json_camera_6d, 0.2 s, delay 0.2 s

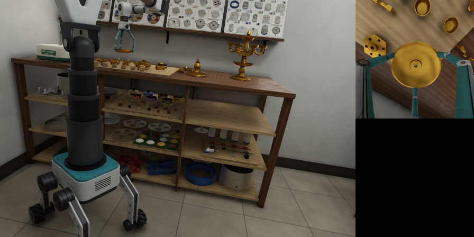R -409 -515 1694, -9 94 33, -100 -10 -1, 124, tips 0 -67 199, 61 36 200, -59 34 199. Base. Camera 1016, 10 -94 -33
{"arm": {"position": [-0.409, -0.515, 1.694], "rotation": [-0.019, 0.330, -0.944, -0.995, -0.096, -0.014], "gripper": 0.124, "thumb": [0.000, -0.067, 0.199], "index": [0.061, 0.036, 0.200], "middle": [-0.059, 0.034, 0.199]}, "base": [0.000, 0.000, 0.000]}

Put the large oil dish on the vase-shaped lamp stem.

{"arm": {"position": [-0.407, -0.516, 1.692], "rotation": [-0.017, 0.325, -0.945, -0.995, -0.099, -0.016], "gripper": 0.110, "thumb": [0.000, -0.044, 0.199], "index": [0.034, 0.018, 0.200], "middle": [-0.031, 0.017, 0.199]}, "base": [-0.063, -0.038, 0.000]}
